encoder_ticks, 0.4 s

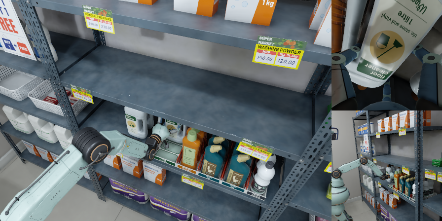R joints 18 59 81 -17 -56 -77, 793 -204 153, 100 -7 -1, 7 100 3, 104, tips 0 -64 145, 50 27 147, -50 30 147. Torso joints 313. Base. Camera -35 -556 1071, 66 30 -69, 42 -91 0
2257,2718,2971,1850,1413,1175,104,0,-64,145,50,27,147,-50,30,147,313,0,0,2048

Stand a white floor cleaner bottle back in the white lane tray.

2260,2723,2968,1841,1407,1176,89,0,-42,145,40,9,145,-53,22,147,313,0,0,2048
